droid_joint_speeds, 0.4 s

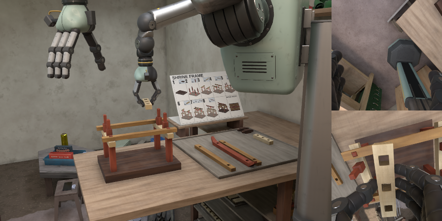R joints 109 29 -116 99 -71 13 120, 545 -156 294, 1 0 -100, 78 63 1, 21, tips 0 -20 145, 23 18 147, 0 18 146, -23 18 147. L joints -15 137 28 121 -67 41 -121, 430 316 485, 0 0 -100, 0 -100 0, 126, tips 0 76 145, 23 -74 147, 0 -74 147, -23 -74 147. Torso joints 927. Base. Camera -117 880 559, 47 -85 -24, -88 -48 -3

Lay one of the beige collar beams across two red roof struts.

[-0.11, -0.66, -0.12, -1.04, 0.05, 0.35, -0.58, 0.95, 0.000, 0.000, 0.000, 0.000, 0.000, 0.000, 0.000, 0.000, 0.000, 0.000, 0.000, 0.000, 0.00, 0.00, 0.00, 0.01, 0.00, -0.01, 0.01, 0.00, 0.000, 0.000, 0.000, 0.000, 0.000, 0.000, 0.000, 0.000, 0.000, 0.000, 0.000, 0.000, 0.002, 0.000, 0.000, 0.000]
